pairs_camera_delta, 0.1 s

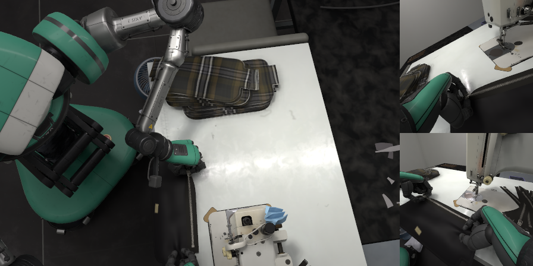R -53 320 1012, -17 -26 95, 96 -27 10, 1, tips 17 35 124, 16 58 125, 6 44 72, -10 40 65, -21 39 58. L -31 112 1091, 4 51 86, -98 18 -6, 0, tips 18 -35 106, 19 -54 108, 7 -44 67, -10 -42 59, -21 -40 54. Camera 1076, 1 -31 -95

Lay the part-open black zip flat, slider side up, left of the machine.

R: position x=-1 y=+2 z=+4 rotation rx=-0.1 ry=-0.3 rz=+0.1 grip=-1 thumb thumb_x=-1 thumb_y=+0 thumb_z=+0 index index_x=+0 index_y=-1 index_z=+0 ring ring_x=+0 ring_y=+0 ring_z=+0 little little_x=+0 little_y=-1 little_z=+1 | L: position x=+7 y=-5 z=-2 rotation rx=+0.1 ry=+0.0 rz=+0.1 thumb thumb_x=+0 thumb_y=-2 thumb_z=-1 index index_x=+0 index_y=+3 index_z=-1 middle middle_x=+0 middle_y=+0 middle_z=+0 ring ring_x=+0 ring_y=+0 ring_z=+0 little little_x=+0 little_y=+0 little_z=+0
